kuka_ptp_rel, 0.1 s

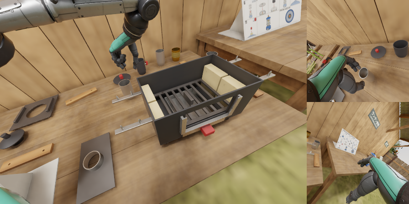R joints 89 133 -43 125 117 -36 4, 480 -443 313, 46 2 -89, 89 0 46, 96, tips 16 -13 123, 24 106 124, 6 106 126, -10 40 66, -21 39 59. L joints 147 36 -118 87 83 -111 128, 629 288 177, 1 8 -100, -1 -100 -8, 38, tips 15 -20 124, 23 -73 125, 6 -73 125, -10 -40 66, -21 -39 59. Torso joints 48. Base. Head 20 23. Camera 274 30 388, 61 32 -72, 31 -94 -15

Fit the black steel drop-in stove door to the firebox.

R: PTP_REL {A1 0.11, A2 0.04, A3 -0.07, A4 0.01, A5 0.06, A6 -0.03, A7 -0.09}
L: PTP_REL {A1 0.05, A2 0.02, A3 0.01, A4 0.08, A5 0.01, A6 -0.04, A7 0.05}
L: GRIP(38.2)
SET_base({forward -5.9, left 13.6, turn_left 2.67})
